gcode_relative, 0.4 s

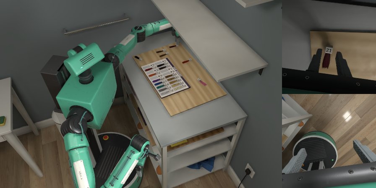R 425 -254 104, 1 -1 -100, -1 -100 1, 110. L 384 928 52, 1 0 -100, 51 -86 1, 32. Base. Camera 689 -875 1389, -24 64 -73, 96 28 -7

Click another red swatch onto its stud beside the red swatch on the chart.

T2 G91 G1 X0.4 Y0.3 Z-6.2
